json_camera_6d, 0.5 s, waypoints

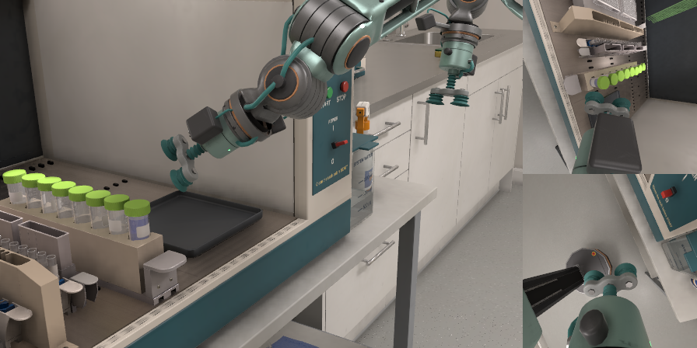R 323 -122 1134, -19 98 0, -70 -14 70, 40. L -114 -11 851, -80 49 35, -31 -84 45, 40. Camera 447, -2 -95 -32
{"right": {"position": [0.323, -0.122, 1.134], "rotation": [-0.689, -0.130, -0.713, -0.700, -0.136, 0.701], "gripper": 0.040}, "left": {"position": [-0.114, -0.011, 0.851], "rotation": [-0.508, -0.253, -0.823, -0.314, -0.836, 0.451], "gripper": 0.040}}

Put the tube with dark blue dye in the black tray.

{"right": {"position": [0.324, -0.089, 1.144], "rotation": [-0.688, -0.131, -0.714, -0.700, -0.136, 0.701], "gripper": 0.040}, "left": {"position": [-0.115, -0.011, 0.852], "rotation": [-0.509, -0.253, -0.823, -0.313, -0.836, 0.451], "gripper": 0.040}}
